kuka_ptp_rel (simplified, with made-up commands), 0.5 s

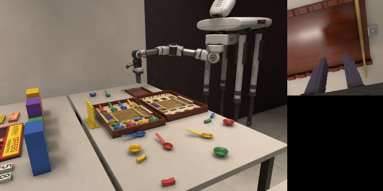R joints 68 99 -96 68 -79 88 10, 764 -353 86, -1 0 -100, -19 -98 0, 27. Torso joints 580. Base. Camera 1748 1029 492, -57 -77 -30, -79 61 -4

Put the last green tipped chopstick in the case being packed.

PTP_REL {A1 -0.34, A2 -0.80, A3 -0.48, A4 -9.45, A5 -0.31, A6 0.97, A7 -9.01}
